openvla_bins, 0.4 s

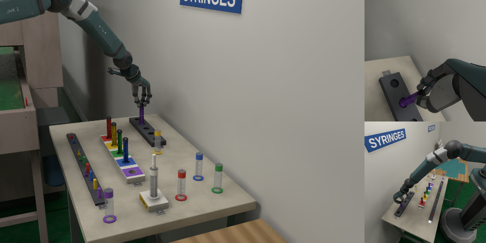R -175 -76 1598, -4 94 34, 64 -24 73, 11, tips 15 34 124, 24 58 125, 6 61 125. Base. Camera 597, 3 -94 -34

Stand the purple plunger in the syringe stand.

130 87 91 128 133 129 0 128 129 127 128 127 128 128 127 127 128 128 128
